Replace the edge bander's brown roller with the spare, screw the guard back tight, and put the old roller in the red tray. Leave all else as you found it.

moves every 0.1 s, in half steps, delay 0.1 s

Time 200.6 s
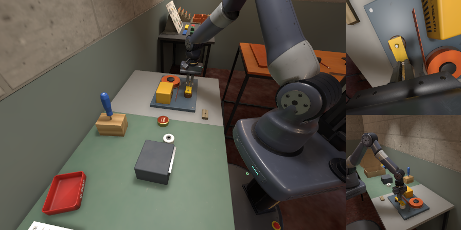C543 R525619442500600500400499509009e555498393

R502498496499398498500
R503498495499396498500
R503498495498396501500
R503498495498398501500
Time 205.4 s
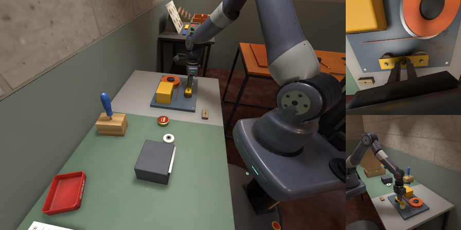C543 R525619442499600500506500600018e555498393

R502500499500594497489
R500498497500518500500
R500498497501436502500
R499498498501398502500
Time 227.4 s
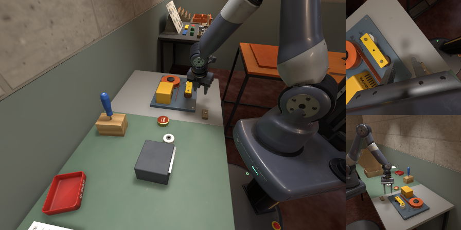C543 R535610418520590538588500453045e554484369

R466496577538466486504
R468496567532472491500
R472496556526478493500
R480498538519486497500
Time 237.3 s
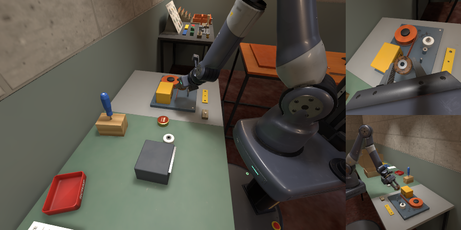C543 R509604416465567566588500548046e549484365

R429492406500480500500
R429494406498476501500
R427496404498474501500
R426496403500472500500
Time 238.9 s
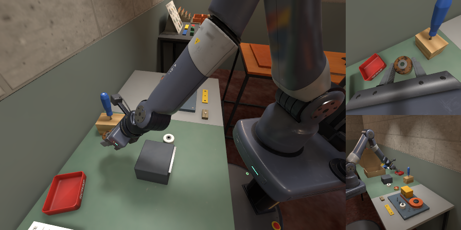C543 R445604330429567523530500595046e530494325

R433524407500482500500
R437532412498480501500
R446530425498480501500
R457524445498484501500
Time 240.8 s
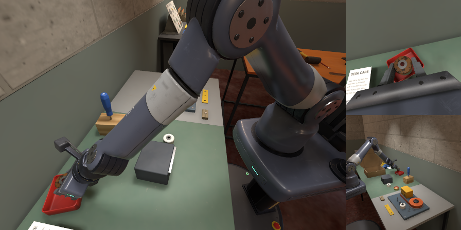C543 R423614299426567505507500600046e518511313

hold
R477512501500498500500
R456526498
R465536499
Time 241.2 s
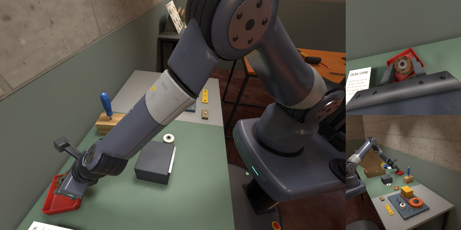C543 R421615299426567505506500600046e517513313

R486538499
R497542500
R501540502
R501524502
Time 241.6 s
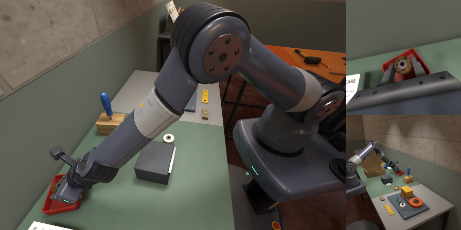C543 R416625299426567504506500600046e512522312

R501506502
hold
hold
R503500500
R503504500
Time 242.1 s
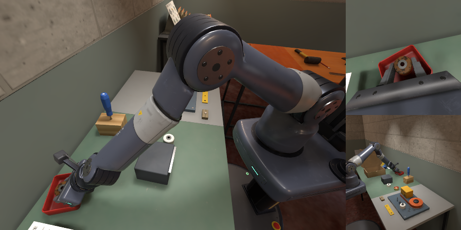C543 R416628299426567504506500600046e511525312

R501508502
R501508502
R501510502
R501498502
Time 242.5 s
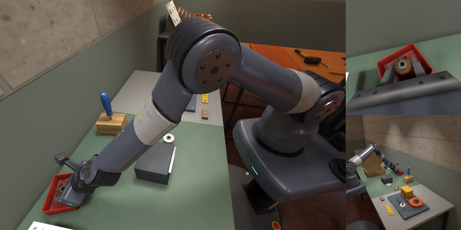C543 R416629299426567504506500600046e511526312

hold
R501498502
hold
hold
hold
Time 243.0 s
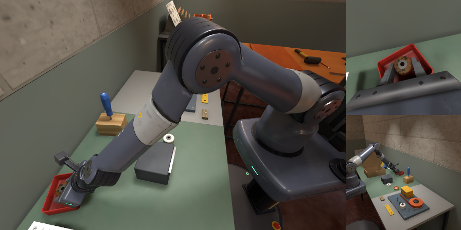C543 R415629299426567504506500600046e511526312

R503498500500500500510
R503498500500500500506
R501498502
hold
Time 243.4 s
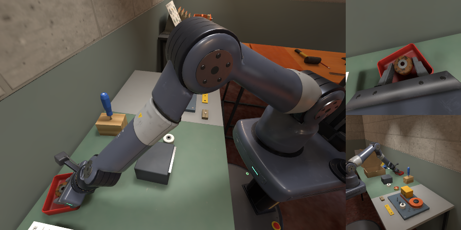C543 R416629299426567504506500600052e511526312

R501494502
R501470502
R501442502
R501428502
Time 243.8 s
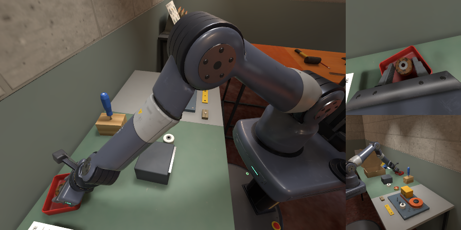C543 R416625299426567504506500600052e512524312

R504434505494504500500
R514450522473528497500
R524470540449554494500
R532476546437568491500
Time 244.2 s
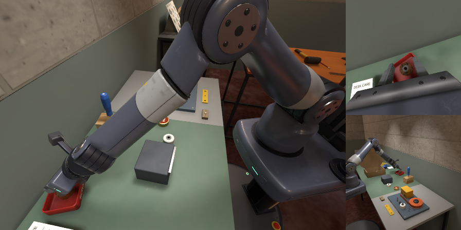C543 R418613302428569505520514597052e516514314

R534478545435570493500
R535478541437570494500
R536478538437570494500
R537478534438570493500
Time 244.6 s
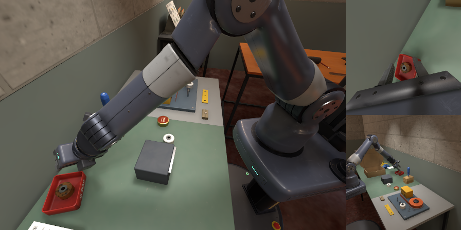C543 R425608311435575506565552556052e521506320

R539478533438570493500
R539478530438570493500
R538478528438572493503
R539476527438572493500
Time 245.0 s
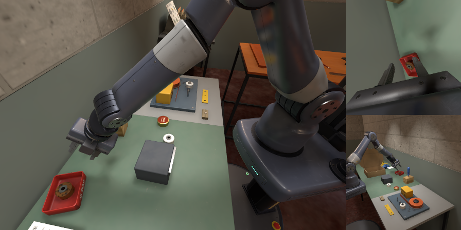C543 R433604318441580501580559488052e526498326

R541476526440572491500
R539478524440572491500
R539480524441572493500
R541478526440574491500
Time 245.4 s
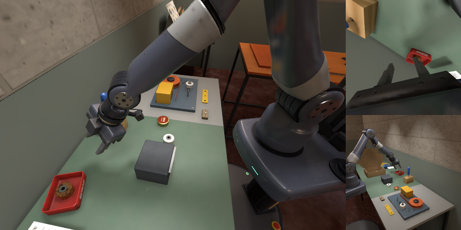C543 R441599323444583495557534425055e532491331

R541478526440572491500
R541480528441572490500
R541482528441572490500
R543486531441572490500
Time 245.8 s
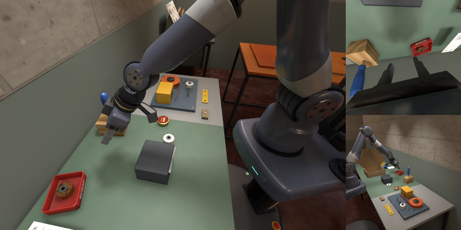C543 R450595329445582487507490401055e539486336

R547490536440574489503
R547494539441572490500
R551500543441574490500
R559510550443574489500
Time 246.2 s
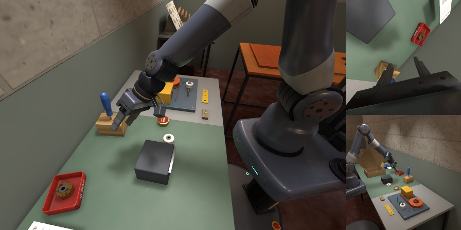C543 R460593337442579482454450427058e546482341

R564520556441574487500
R570534556440576489500
R570544553443576489503
R565548544442576492500
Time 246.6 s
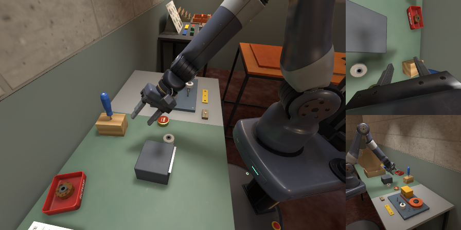C543 R475599349438576481424435490058e549480348

R556546534441574493505
R544540523441572493500
R536534514439574494500
R534532505439572494500
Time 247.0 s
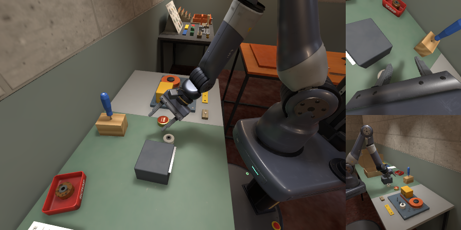C543 R486609356432571484435451559063e545485357

R538532498439568494503
R540530492448556495500
R539524487459540496500
R532518488472526498500
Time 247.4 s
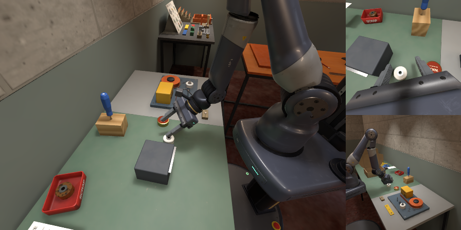C543 R494615355427568487471487595066e538491362

R523512490482516497500
R515506493490508498500
R507502496494504500500
hold
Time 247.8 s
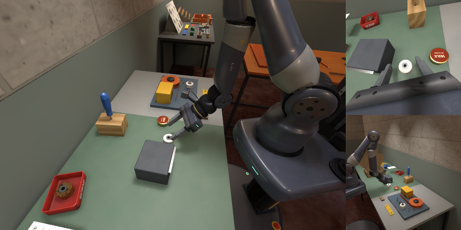C543 R498618353427567487482500598066e534495364

hold
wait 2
R500500497
hold
hold
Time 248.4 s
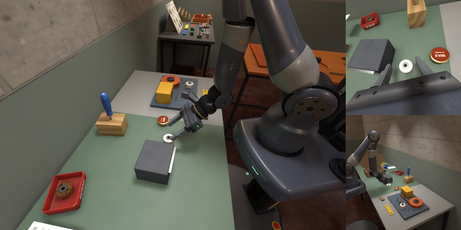C543 R498618353427567486482500598066e534495364

hold
R490522498
R482546494
R485554495
R496550498
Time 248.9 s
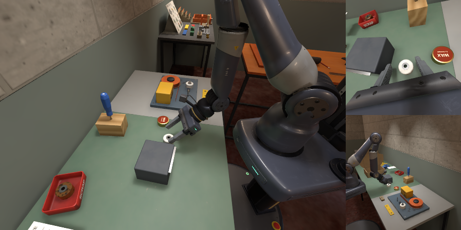C543 R496623352427567486482500598066e528501365

R501534502
R501516502
R500506500
hold
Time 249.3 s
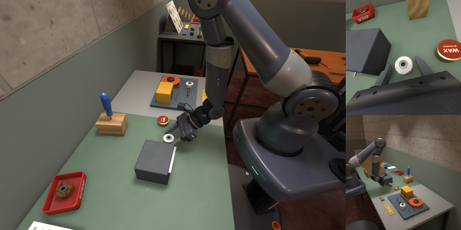C543 R495631352427567486482500598066e522510367

hold
R502498499500500500474
hold
hold
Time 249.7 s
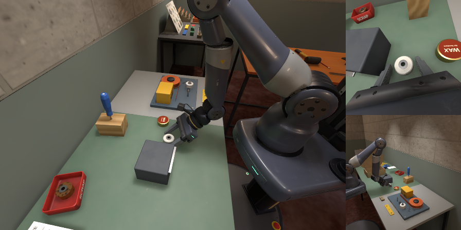C543 R495631352427567486482500598061e521510367

hold
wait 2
R501500502500500500493
R501500502500500500504
hold
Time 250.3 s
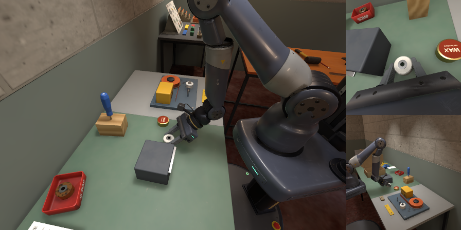C543 R495631352427567486482500598046e522510367

hold
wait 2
R502450509500502500500
R504406517503498500500
R511414525511472506500
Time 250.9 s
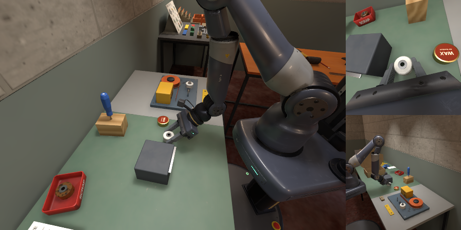C543 R496621354427567487482500598046e531498365

R513444531522444513500
R516462537530428513500
R516472537535426512500
R517480535540426510500
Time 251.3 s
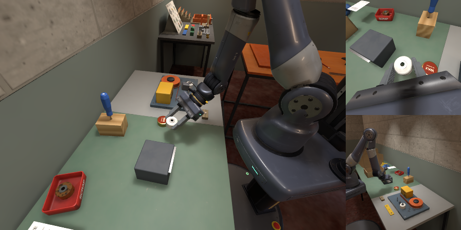C543 R499612360431565469445480581046e544491372

R520490535542428506500
R520494535545430503500
R519496534545432500500
R519496534546432498500
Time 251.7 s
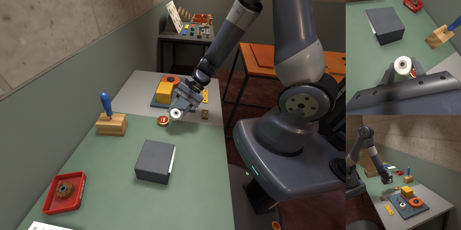C543 R503610368448575459415458531046e552487374

R519500534543434495500
R520502535542434493500
R520502535540436492500
R519500537540438489500
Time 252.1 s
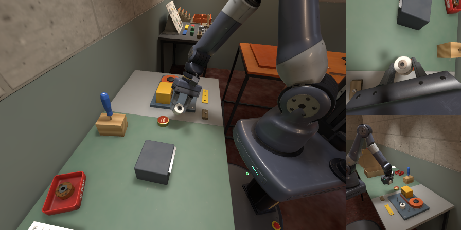C543 R507610376471590466412461472046e554484370

R519500537540438489500
R517500538539440487500
R517500538538438486500
R516500539535438483500
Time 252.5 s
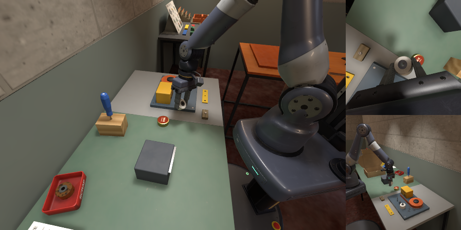C543 R511610385492599487434484427046e554482365

R516500539535438483500
R516500539535438480500
R517498541534436478500
R515498542533436477500
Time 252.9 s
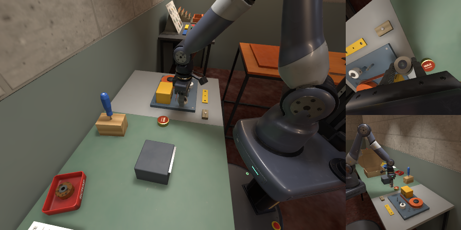C543 R514610394506599513475514404046e551483362

R515498542532436475500
R514496544532434472500
R512496545530434471500
R512498545528434471500
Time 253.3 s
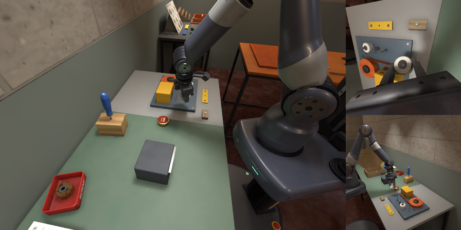C543 R516609403512591541527536411046e548484360

R512498548526432469500
R514498546525430468500
R512500548525428465500
R511500549522430465500
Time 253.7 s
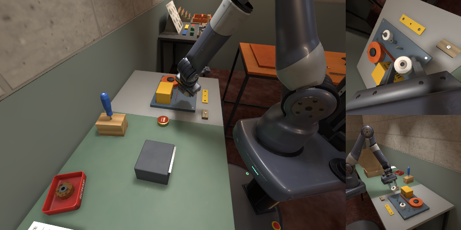C543 R519609413505578562576538447046e545486361

R509502550521428463500
R511506552520426465500
R509510550515426466500
R507510542512438471500
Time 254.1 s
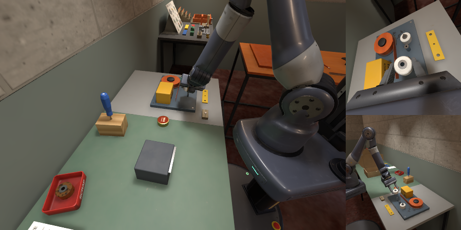C543 R521610425487569572599517501046e545489368

R505508530510452478500
R503506521507468486500
R502502511505480493500
R501500507503490497500
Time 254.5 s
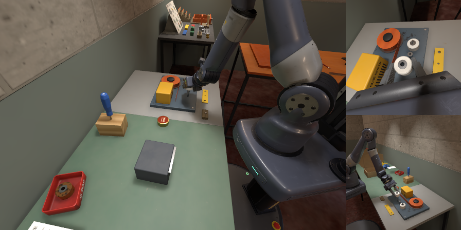C543 R522612431475567570595502532046e549491377

R500500503502494499500
hold
hold
hold
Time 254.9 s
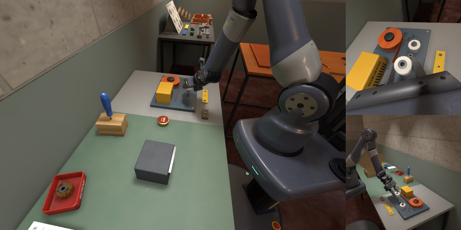C543 R522613432473567569593500536046e549491379

R500502500
R501508502
R501510502
R500510500
R502508499
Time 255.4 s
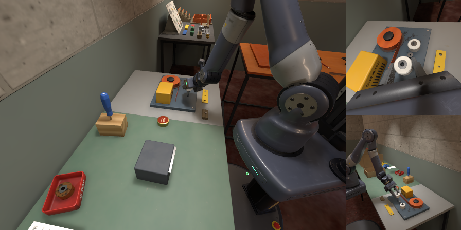C543 R522614432473567569593500536046e548493380

R502508499
R502510499
R500510500
R500510500
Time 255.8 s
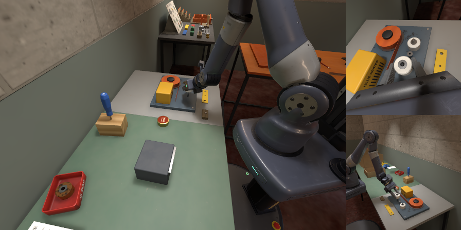C543 R522617432473567569593500536046e547494382

R502510499
R502510499
R500510500
R500510500
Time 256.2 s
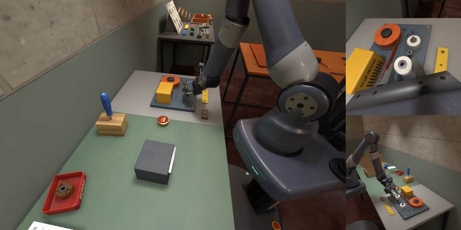C543 R522619432473567569593500536046e545497383

R500508500
R502510499
R502510499
R500510500
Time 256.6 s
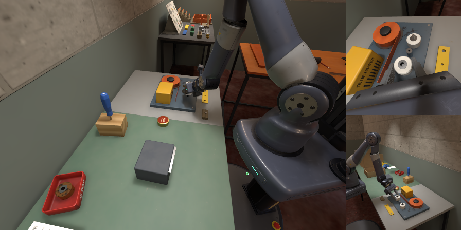C543 R522621432473567569593500536046e544499385

R500510500
R500510497
R502510499
R500508500
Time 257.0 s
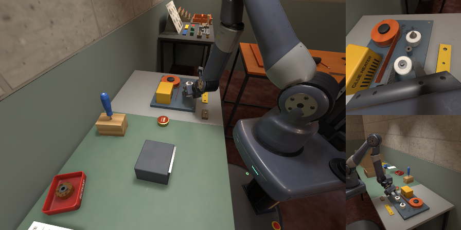C543 R522624432473567569593500536046e542501386

R500508500500500500512
R502506499
hold
R500500500
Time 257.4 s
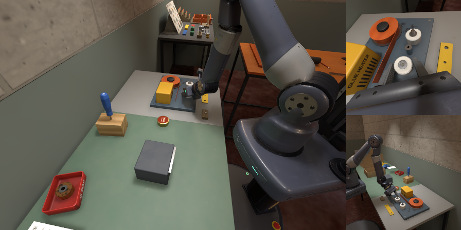C543 R522626432473567569593500536056e541503387

hold
hold
R502494496
R503470492
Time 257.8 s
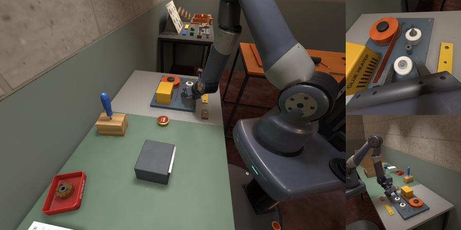C543 R522626432473567569593500536058e541503387

R507444486
R515432487500504500500
R525436492500510500500
R549462508500522500500
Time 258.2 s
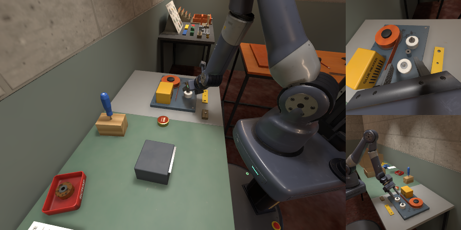C543 R524614430474567570594500534058e547494380

R574488521500534500500
R583506529499542498500
R579516527502544499497
R562532520502540499500
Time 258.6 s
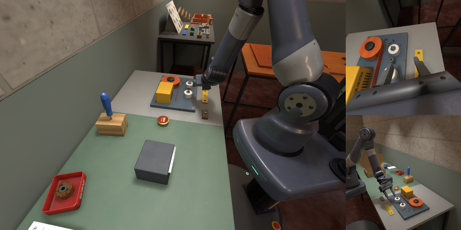C543 R539612434493567574600500509058e553489379

R545544512502534499500
R528540508500524500500
R515526503500516500500
R508514501
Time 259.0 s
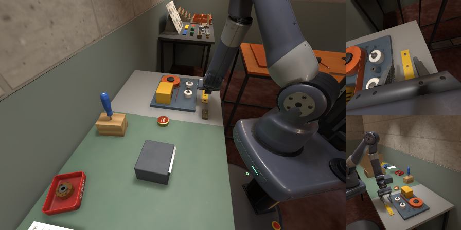C543 R548620437510567574599500486055e548497386

R503506500500504500500
hold
hold
hold
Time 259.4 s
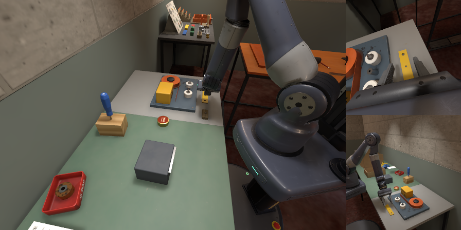C543 R549622437512567573599500483055e547499387

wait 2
R502520506
R503538513500498500493
R502542511
R501536504
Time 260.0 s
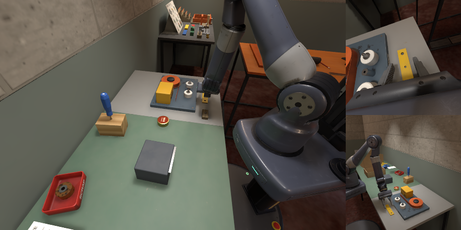C543 R549627439512567573599500484049e546503391

R500524500
R500512500
hold
hold
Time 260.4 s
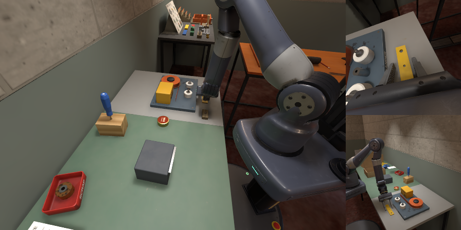C543 R549632439512567573599500484048e543508394

R502500499500500500477
hold
hold
hold
hold
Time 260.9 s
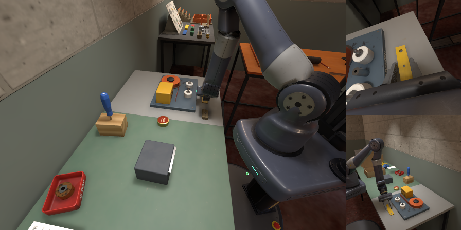C543 R549632439512567573599500484032e543509395

hold
R500498500500500500492
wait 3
R500470497
R497440500
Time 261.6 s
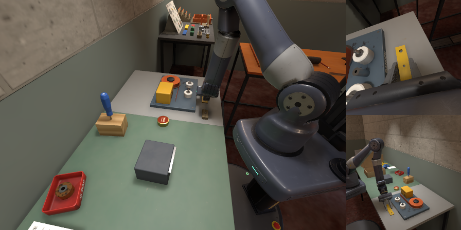C543 R549631439512567573599500484032e543508395

R486432502
R471442504
R456452507
R447462509
